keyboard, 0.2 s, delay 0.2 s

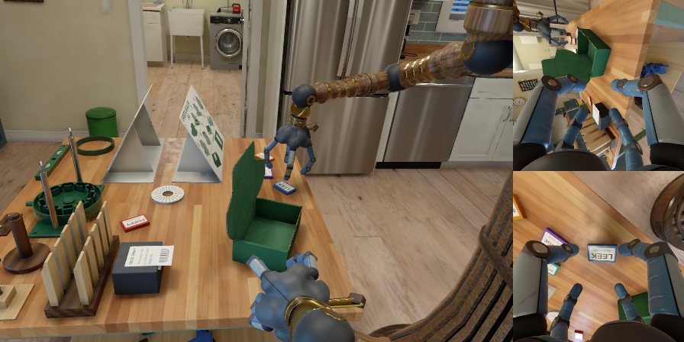R 148 651 1244, -11 99 5, -7 4 -100, 104, tips 0 -61 179, 62 0 179, 0 62 179, -62 0 179. L 72 561 567, -13 49 86, 75 62 -23, 70, tips 0 44 178, 44 0 179, 0 -45 179, -45 0 179. Base. Camera 748, 2 48 88, 100 -5 0

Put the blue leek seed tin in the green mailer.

R> f29 k1 e1 l2 L> x1
